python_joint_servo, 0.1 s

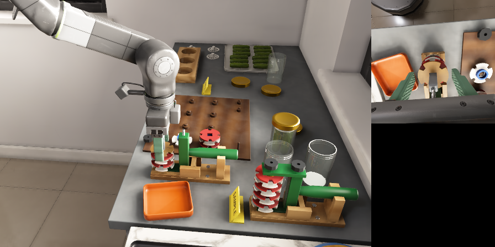R joints 28 45 73 0 62 31, 527 -320 86, -1 0 -100, 86 52 -1, 70. Torso joints 426. Base. Camera 28 -770 596, 67 50 -55, 60 -80 -1
arm.servo_j([0.484, 0.787, 1.279, -0.002, 1.083, 0.545])
arm.gripper.move(0.070)
torso.move(0.426)
base.move(0.000, 0.000, 0.000)

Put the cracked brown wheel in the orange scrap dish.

arm.servo_j([0.484, 0.786, 1.278, -0.002, 1.087, 0.545])
arm.gripper.move(0.051)
